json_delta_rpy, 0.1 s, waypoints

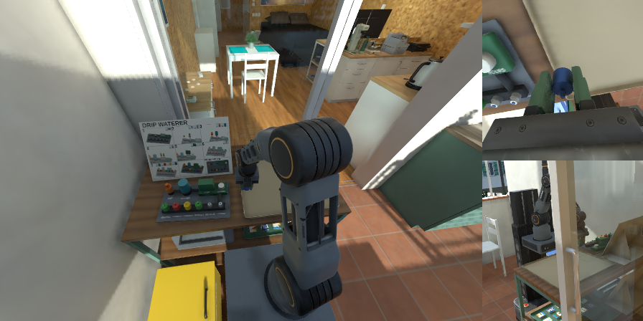R 427 81 85, 1 -1 -100, -10 -100 1, 27. Base. Head -7 47. Camera 19 157 693, 68 -8 -73, -12 -99 0

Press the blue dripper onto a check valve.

{"arm": {"position": {"x": -27.9, "y": 94.4, "z": 12.1}, "rotation": {"roll": 0.1, "pitch": 0.1, "yaw": -2.2}, "grip": 0.00}, "base": {"forward": -0.1, "left": 0.0, "turn_left": 0.0}, "head": {"pan": 0.3, "tilt": 0.0}}
